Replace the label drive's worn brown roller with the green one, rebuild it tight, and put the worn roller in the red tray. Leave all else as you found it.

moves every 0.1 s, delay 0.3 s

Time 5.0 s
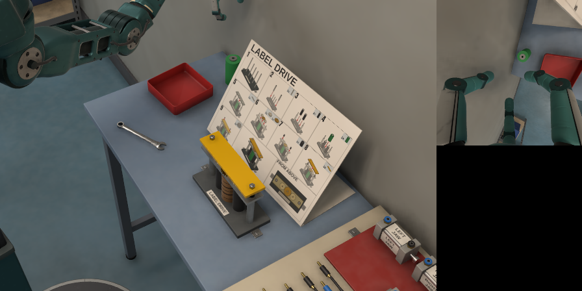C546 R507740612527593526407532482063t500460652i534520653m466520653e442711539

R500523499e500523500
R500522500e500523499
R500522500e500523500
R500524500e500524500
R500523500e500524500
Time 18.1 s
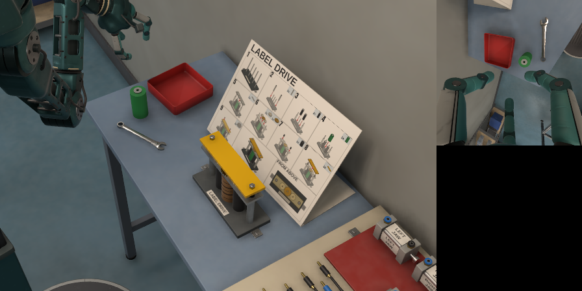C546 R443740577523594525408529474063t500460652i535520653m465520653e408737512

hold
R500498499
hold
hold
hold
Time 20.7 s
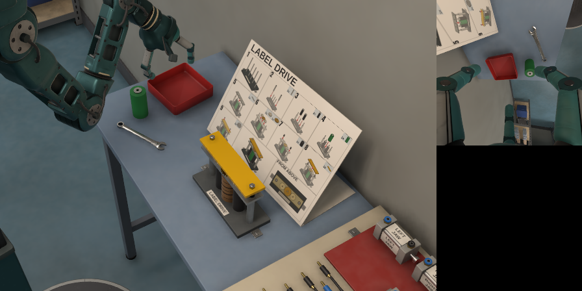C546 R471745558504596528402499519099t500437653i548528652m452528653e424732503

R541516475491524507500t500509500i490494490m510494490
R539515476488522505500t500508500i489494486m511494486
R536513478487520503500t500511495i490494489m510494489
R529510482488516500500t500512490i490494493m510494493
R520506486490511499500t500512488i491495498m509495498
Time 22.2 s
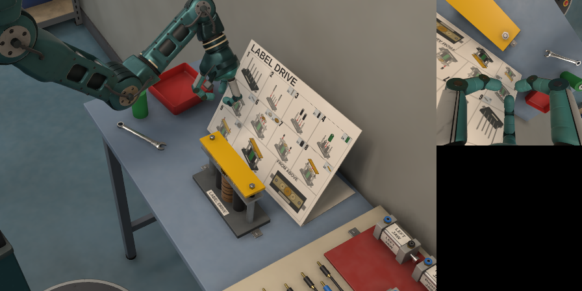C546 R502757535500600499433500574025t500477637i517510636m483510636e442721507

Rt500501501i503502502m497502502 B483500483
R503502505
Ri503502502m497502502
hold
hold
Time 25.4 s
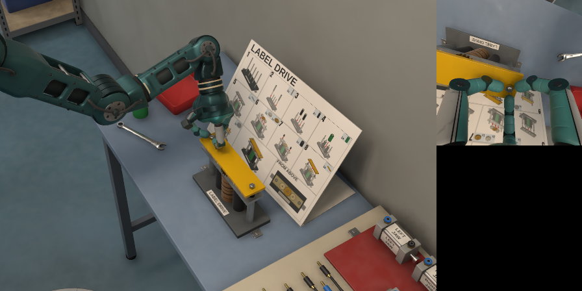C546 R498773517501600500469500595022t500481636i517510636m483510636e438719495

Rt500502501i499499501m502499501
Rt500504500i496498500m504498500
Rt500505500
Rt500504500i496498500m504497500
Rt500504500i496498500m504498500
Rt500498501i496498501m504498501
Ri501501500m504498500
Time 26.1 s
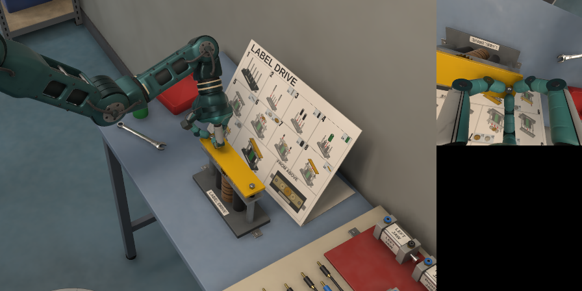C546 R497773517501600500468500595015t500485636i513508636m486508636e438719495

Rt500499500i499500500m501500500
Rt500506497i494496495m506497495
Rt500511493i487492490m512493490
R500502500499497501500t500514491i483490486m516491486
R500502500500482501500
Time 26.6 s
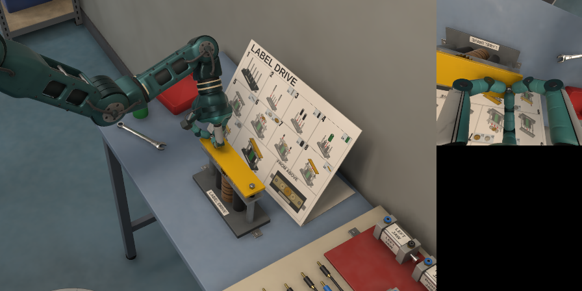C546 R497773517501600500468500595011t500485636i512507636m490506636e438719495

R500502500500466500500
R500503500500458500500t500512492
R500503500500457500500
R500503500500457500500
R500503500500456500500
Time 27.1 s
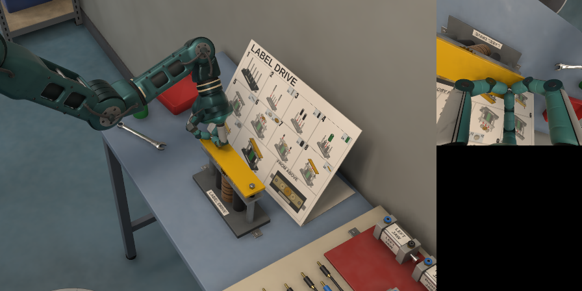C546 R497773517500600500441500580008t500487635i511507635m490506635e433724492

R500503500500456500500
R500503500500456499500
R501503500500456499500
R501503500500459500500
R501502501500474500500
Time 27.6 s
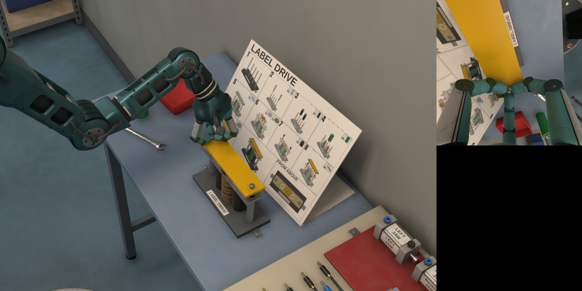C546 R497773517500600500401500516008t500487635i511507635m490506635e426731484

hold
hold
R502502501500499499500
hold
hold
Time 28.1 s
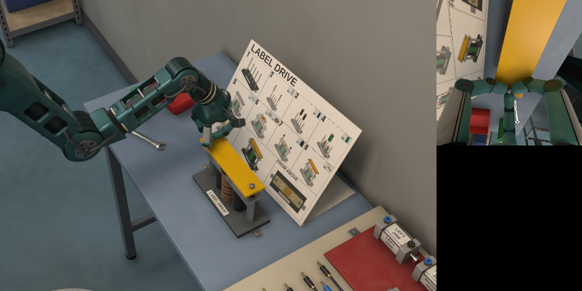C546 R497773517500600500404500471008t500487635i511507635m490506635e425732480

Rt500509494i487493490m512494491
R501501501t500503498i495497497m504498497
Rt500499500i500500501m499500500
R501499501t500498500i501501500
R501494501t500498500i502501500m498501500
R501489500t500497500i502501500m498501500
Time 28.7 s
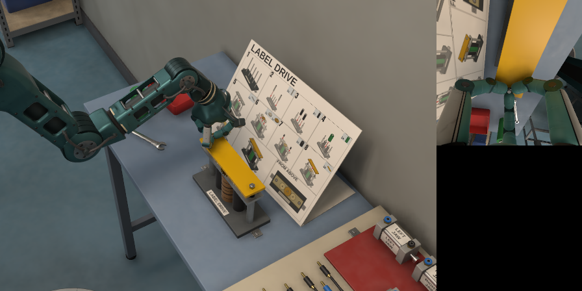C546 R497773517501600500405501470008t500487635i512507635m490506635e425732480

R501491500i502501500m498501500
Rm496502500
R500499499500500501500t500499501m497502501
hold
R500500500
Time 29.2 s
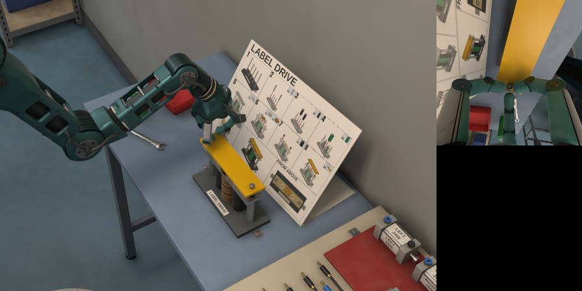C546 R497770517501600500405501470015t500483636i514508636m488507635e425732481

hold
hold
hold
R500500499500519500500t500505500i496498500m504498500
R500500498500538500500t500504498i496498498m504498498
R500499500500547500500t500502500i499499500m502499500
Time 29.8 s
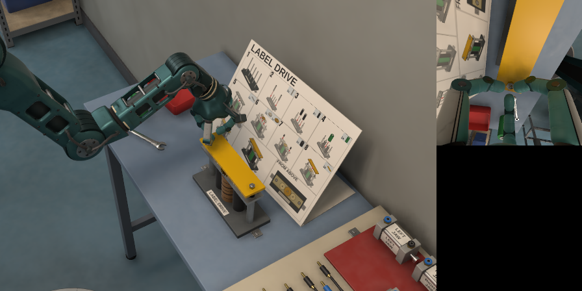C546 R497770517500600500405500470018t500483637i515509636m485509636e426732481

R501499501499548500500t500501499i498499499m502499499
R501500501499548500500t500505497i493496496m507496495
R500500500499544499500t500501500i499500500m501499500
R500499500500528499500t500503498i496497497m505497497
R500499500500511500500t500498502i503502503m497502503
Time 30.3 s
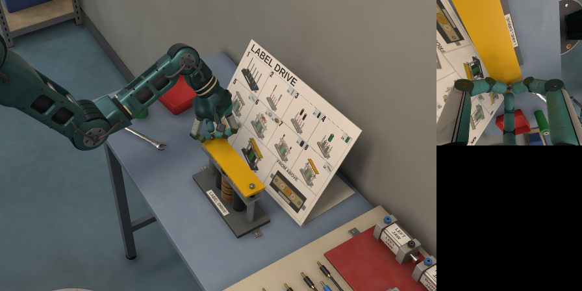C546 R497770517500600500411500546008t500487635i511506635m490506635e429728488

hold
Rt500498502
R500501500500504500500
R500509501500525500500
R500515501500539500500
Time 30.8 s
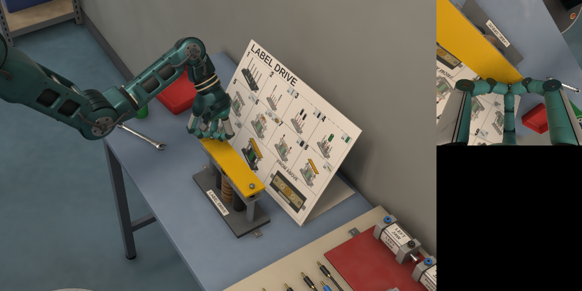C546 R497769517500600500426500567008t500488636i511506636m490506636e432725491

R501511500500509500500
R500507500500467501500m498501503
R499507499499443501500
R499506499499437500500t500502499i498499499m498501503
R499506498500437500500t500504498i496497497m500500502
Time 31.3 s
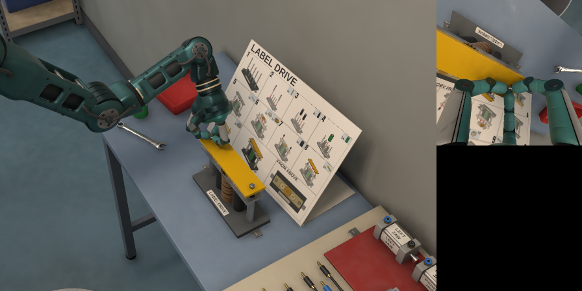C546 R498772517500600501434500575008t500487636i512507636m491505633e433724492

R500504498500445500500
R500497498500486500500
R500491499500532500500t500502499
R500491500500556500500t500503498i497498499m502499499
R500496501499561499500t500498501i502501503m498501502
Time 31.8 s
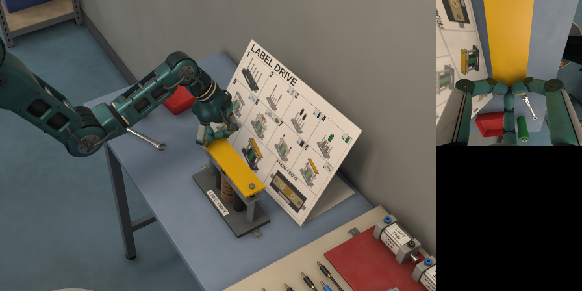C546 R497772517500600500400500500007t500488636i511506635m491505634e426731483

R500506501499562500500
R501513500499554500500
R501511499499512500500
R500509500500467500500
R500509500500443501500t500498503
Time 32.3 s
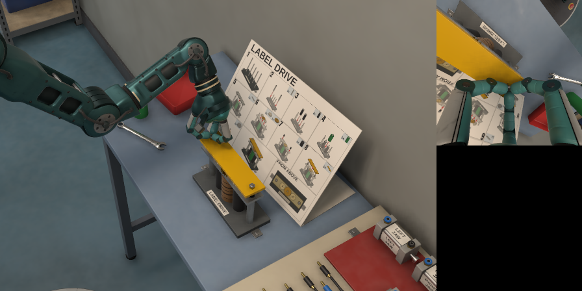C546 R497772517500600500449500586006t500489635i510506635m490506635e436722493

R500508499500437501500i502501503m498501503
R500508499499436500500t500497504i503502503m497502503
R500507499500444499500i503502504m497502504
R500500499500486500500t500496505
R500493499500532500500i504502504
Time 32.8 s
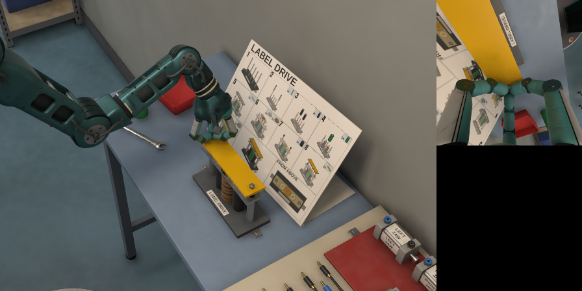C546 R497772517500600500402500518005t500489634i509505634m490506635e427730485

R501493501500556500500t500496504m497502503
R502497502500561499500t500499500i500500499m500500499
R501507501500562499500t500501498i499499498
R500513500499554499500t500502497m502499498
R500510499499512500500
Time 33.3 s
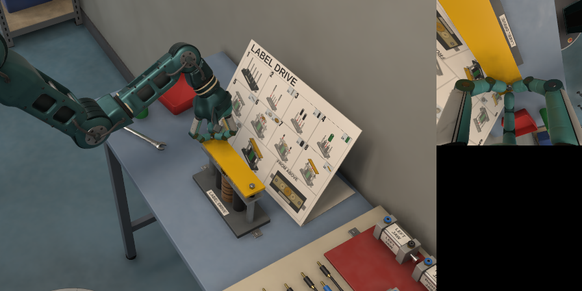C546 R497770517499600500419499558013t500485639i513507638m487507638e431727489

R500505500500467501500
R500504500500443501500t500501500i499499500
R500504500500437500500
R500504500500436500500
R500502500501444499500t500501501i498499501
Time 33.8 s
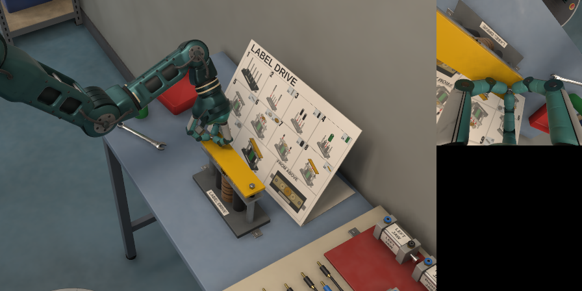C546 R497773517499600500419500559010t500487636i512507636m489507636e431726490

R500495500501486499500
R500489500500531499500m501500501
R501489501500556499500
R501495501500561499500i500500499
R501506501500562499500
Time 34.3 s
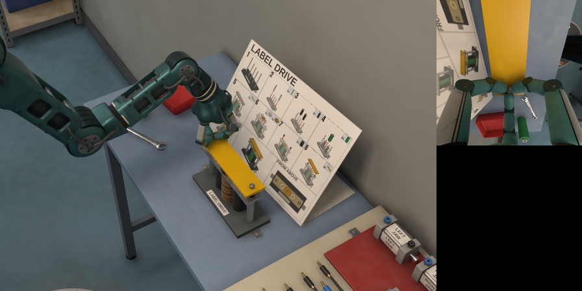C546 R497771517499600499402499518009t500487637i511506637m489507637e427730485

R501514500500554500500
R501511499500512500500m500500499
R500509500500467501500t500497502i502501502
R499508500499442501500t500496503i502501503
R499508500500437500500t500496504i502501504
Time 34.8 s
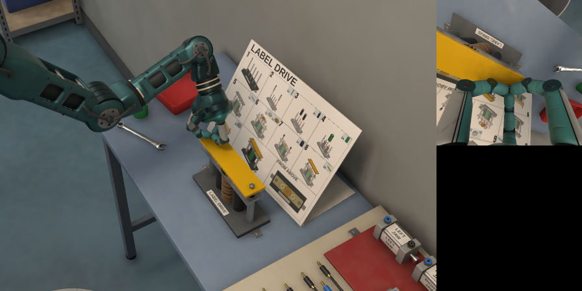C546 R498772517501600500448500585006t500490634i510506634m489506637e435722493

R500508500500436500500t500496505i503502505
R500506500500445500500t500495505
R501499500500486500500t500495506i504502506
R501493500501531500500t500495506i505503506
R501493501500556499500t500495505
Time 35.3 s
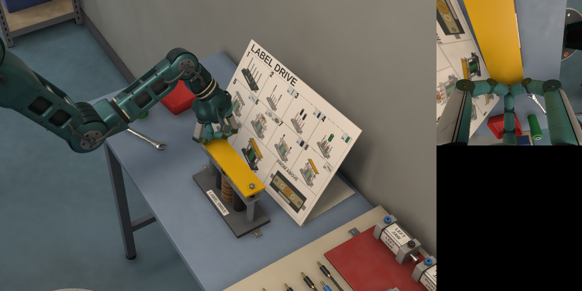C546 R497772517500600499400500500006t500489634i509505634m489506636e426731483

R501497501500561499500t500500501i501500499
R501506501500562499500t500502497i498499497
R501513500500554499500t500503497
R501510500499512500500
R500505500500467501500
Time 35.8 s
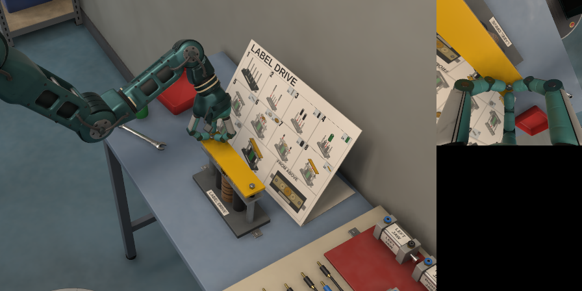C546 R497771517500600500434500575012t500485639i513507638m489506636e433724492

R500504500500442500500t500501500
R500504500500437500500
R500504500500436500500i498499500m500500501
R500503500501444499500
R500495500501486499500t500501500
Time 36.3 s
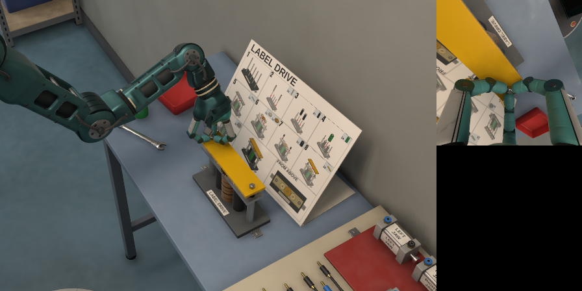C546 R497773517499600499408500540010t500487636i512507636m489507636e429728487

R500488500500532499500m501500501
R501489501500556499500t500502500
R501494501500557499500m501500499
R501498500500537499500t500499500i501500500
Rt500499500
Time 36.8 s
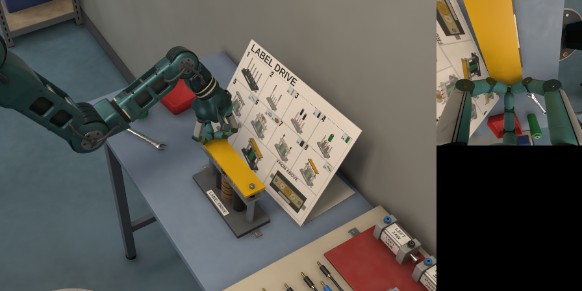C546 R497770517500600500408500539008t500488636i510506636m489506637e429728487

R500500499500502500500
R500499500
R500501501500504500500
R500509501500524500500
R500515501500539500500
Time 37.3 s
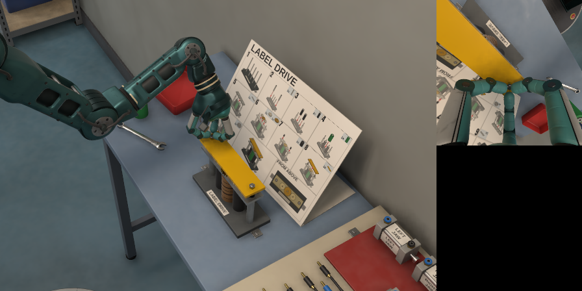C546 R497769516500600500426500567009t500487637i511506636m489506636e432725491

R501511500500510500500
R500508499500467501500m498501503
R500507499500443501500m497502504
R499507499499437501500m496502505
R499507499499436500500m496502506
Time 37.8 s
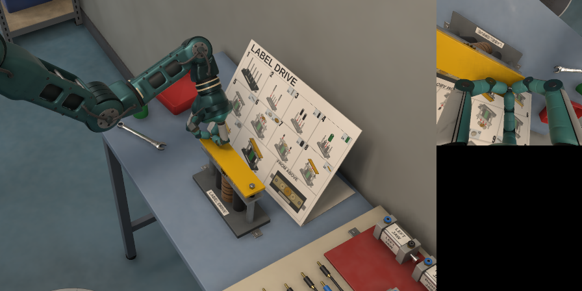C546 R497772517500600501434500575008t500487636i512507636m491505633e433724492

R500505499500445500500i498499500m495503507
R500498499500487500500m495503508
R501491499500532500500t500501500m494503508
R501492500500556500500m494503506
R501497501499561499500i501500500m498501501
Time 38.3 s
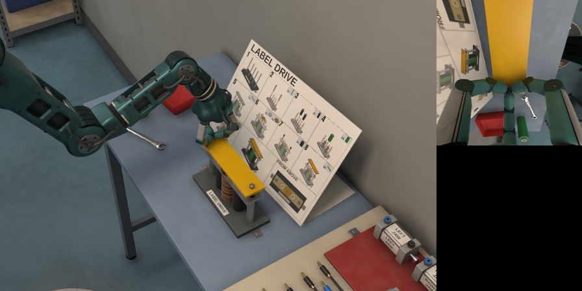C546 R497771517499600500400499501008t500487637i511506637m490506635e426731483

R500507501499562499500m502499497
R500513500499554499500m503498496
R501511499499513500500
R499509499500467501500t500498502
R499508500500442501500t500497503i502501503
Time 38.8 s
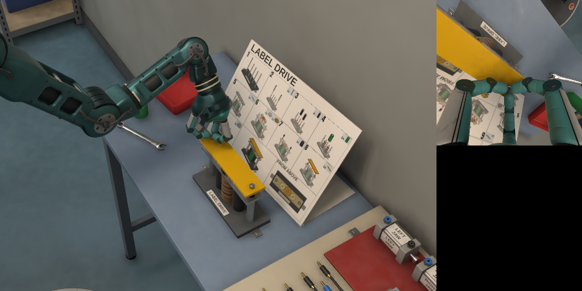C546 R498771517501600500449500586008t500489635i510506635m487507638e435722493

R500508500499437501500t500497504i502501504
R500508500500436500500t500496505i503502505
R500506499500445500500
R501499499500487499500t500495506i504502506
R501493500500531500500t500495506
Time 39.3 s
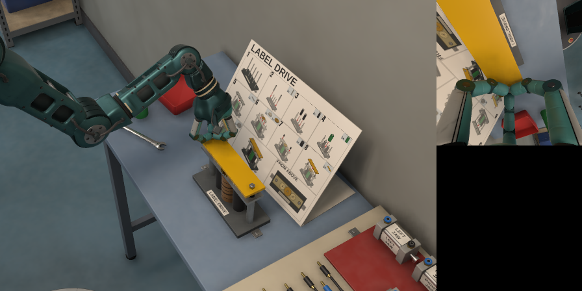C546 R497772517500600500402500518006t500490633i509505634m488507637e427730485

R501493501500555500500t500495505i504503505
R501496501500561499500t500499501i501500500
R500506500500562499500t500502498i499499498
R501514499500554499500t500503497i498499497
R501511499499513500500
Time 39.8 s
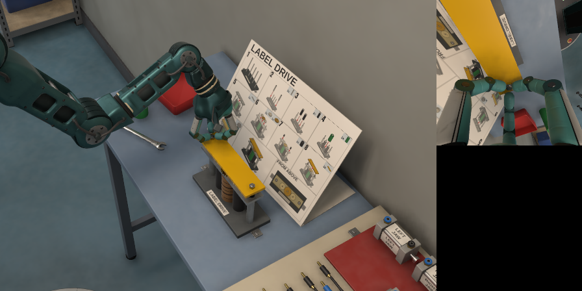C546 R497770517499600500419499558013t500484640i513508640m488507637e431727489

R501505500499467501500t500502498
R500504500500442501500i499499499
R500504500501437500500m501499500
R500504500501436499500i498499500
R500502500500444499500i498499500
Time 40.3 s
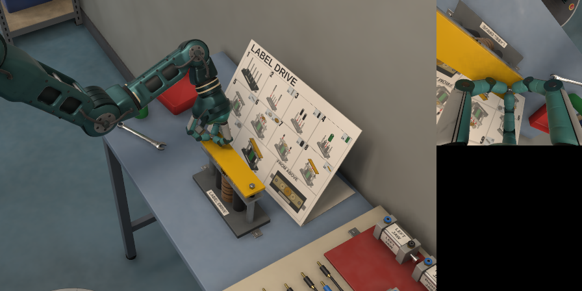C546 R497773517499600500419499559011t500487636i512507637m488507636e431726490

R500495500500486499500
R500487500500531499500
R501488501500556499500i498499499m502499499
R501495501500561499500i500500499
R501507501500562499500i501500500
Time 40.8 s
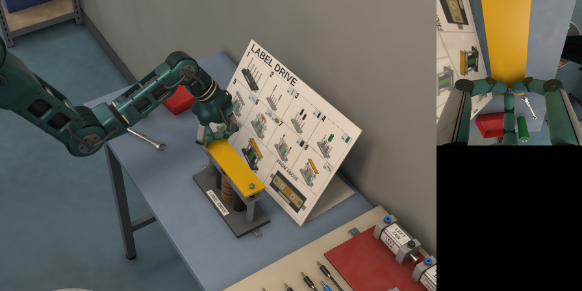C546 R497771517499600499402499518009t500487636i511506637m488507637e427730485

R501514500500554499500m499500500
R501512500499513500500
R500510500500467501500t500498502
R499509500500442501500t500497503i502501503m498501503
R499509500500437500500t500497504i502501504m497502504
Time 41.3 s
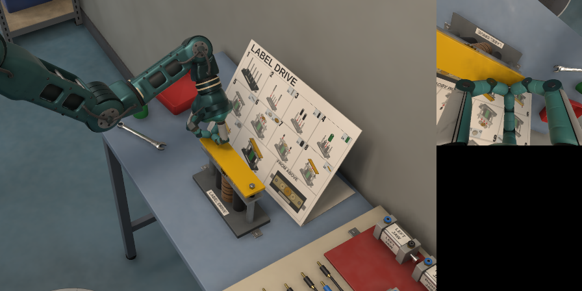C546 R498771517501600500448500586005t500489634i510506634m491505634e435722493

R499509500499436500500
R500507499500445500500t500496505i503502505
R500500499500486500500t500496505m496502505
R500493499500531500500t500495505i504502505
R501493501500555500500t500496504m496502503
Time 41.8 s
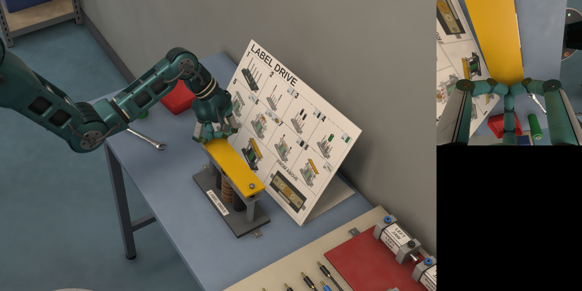C546 R497771517500600500400500500005t500489634i509505635m491505635e426731483

R502497502500561499500t500499501i500500499m499501500
R501507501500562499500t500502498m501499498
R501514500500554499500i498499498
R501511499499512500500t500502498
R501505500500467500500i499499499m501499499
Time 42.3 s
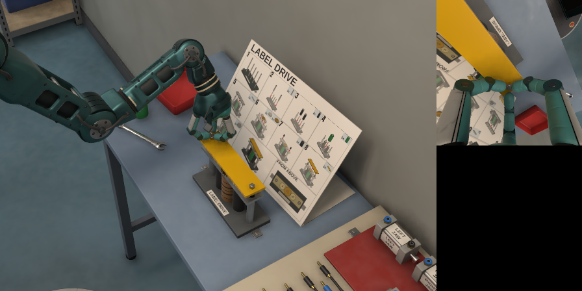C546 R497771517500600500434500575013t500485639i512507638m487508638e433724492

R500504500500443500500t500501499
R500504500500437500500m501499500
R500504500500436500500
R500502500500444499500
R500494500500486499500t500502500i498499500
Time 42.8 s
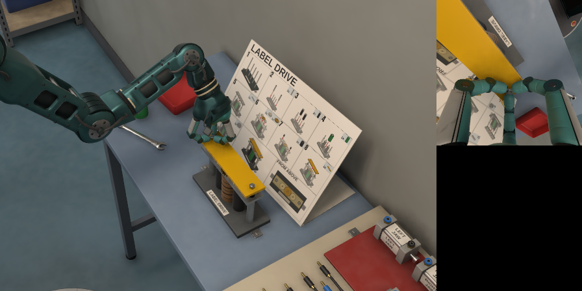C546 R497773517499600500408500540011t500486636i512507636m488507636e429728487

R500487500501531499500
R501488501501556499500m502499499
R501494501500557499500t500500501i501500500
R501498500499537499500t500499500
R501499500t500499500m499500500
